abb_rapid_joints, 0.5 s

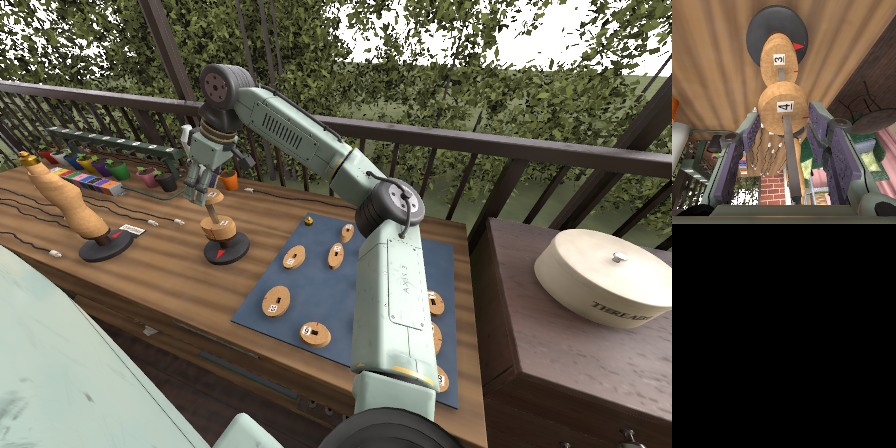R joints -18 97 -63 80 104 -89 -9, 464 561 204, -27 42 -87, -91 -40 9, 55. Torso joints 568. Base. Camera 228 44 506, 64 40 -66, 53 -85 0
MoveAbsJ [-17.6,97.4,-63.2,80.4,104.1,-89.3,-9.2], vmax, fine, tool0;
g_MoveTo 55.1;
Set_torso [567.7];
Set_base [0.0,0.0,0.0];

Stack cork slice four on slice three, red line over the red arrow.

MoveAbsJ [-14.8,90.2,-67.7,87.4,99.3,-83.9,-9.0], vmax, fine, tool0;
g_MoveTo 49.4;
Set_torso [570.6];
Set_base [0.1,0.1,0.0];
